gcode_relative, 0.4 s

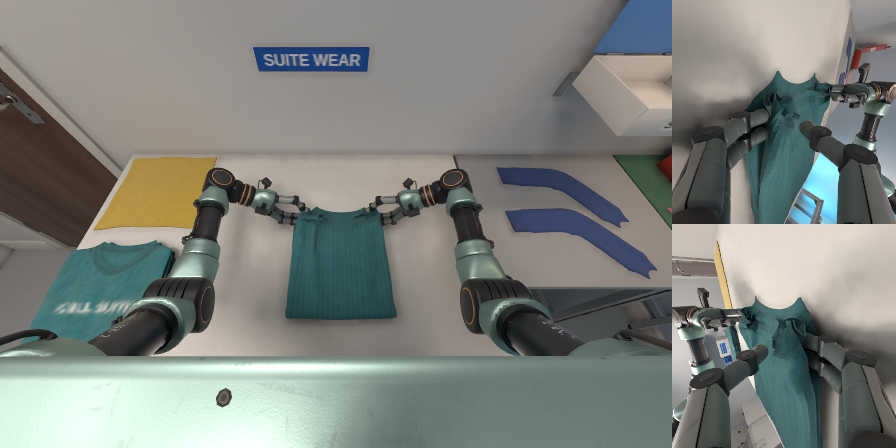R 555 -113 842, 1 84 -54, -1 -54 -84, 35, tips 0 -26 145, 12 25 146, -12 27 147. L 556 105 843, 0 -84 -54, 0 -54 84, 34, tips 0 26 145, 12 -25 147, -12 -26 147. Base. Head 0 58. Camera 123 0 1480, 53 0 -85, 0 -100 0

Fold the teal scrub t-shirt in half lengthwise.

T1 G91 G1 X-0.1 Y-21.4 Z-0.3 A0.0 B0.0 C0.0 S36.2
T1 M100 (middle) 0.0 -1.1 -0.1
T2 G91 G1 X0.3 Y21.1 Z-0.2 A0.0 B0.0 C0.0 S35.5
T2 M100 (thumb) 0.0 0.9 0.0
